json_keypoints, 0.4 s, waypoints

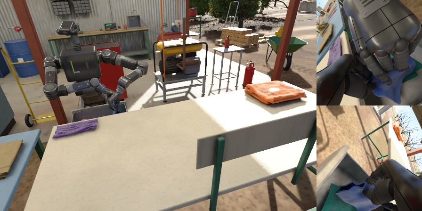R 346 210 809, 31 6 -95, 2 100 7, 0, tips 14 34 124, 21 48 125, 3 51 127, -13 49 123, -28 84 110. L 437 209 808, 14 3 -99, 3 100 3, 3, tips 15 -34 125, 22 -52 126, 4 -51 127, -12 -47 122, -28 -49 109. Base. Camera 1767 213 1516, -85 22 -48, 28 96 -6
{"right": {"points": [308.7, 202.9, 922.5, 345.8, 200.3, 808.0, 346.3, 220.6, 809.5], "thumb": [13.8, 34.0, 124.1], "index": [21.3, 48.2, 125.0], "middle": [3.4, 50.7, 127.1], "ring": [-13.1, 48.6, 122.8], "little": [-27.7, 83.9, 109.7]}, "left": {"points": [420.8, 205.3, 926.9, 437.8, 220.2, 808.5, 437.2, 197.2, 807.8], "thumb": [15.0, -33.9, 124.6], "index": [21.6, -52.3, 126.2], "middle": [4.0, -51.4, 126.7], "ring": [-12.5, -46.7, 121.6], "little": [-28.0, -49.0, 109.4]}, "base": [0.0, 0.0, 0.000]}

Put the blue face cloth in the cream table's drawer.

{"right": {"points": [305.4, 121.1, 853.9, 342.5, 125.6, 739.4, 343.0, 145.4, 742.1], "thumb": [20.7, 76.8, 100.1], "index": [18.0, 25.7, 112.8], "middle": [5.5, 34.0, 117.7], "ring": [-12.6, 46.4, 121.8]}, "left": {"points": [417.8, 122.4, 858.1, 435.3, 143.5, 740.8, 434.7, 123.6, 738.8], "thumb": [21.6, -79.8, 98.5], "index": [18.1, -25.7, 112.2], "middle": [5.4, -34.7, 117.7], "little": [-27.5, -49.5, 109.4]}}
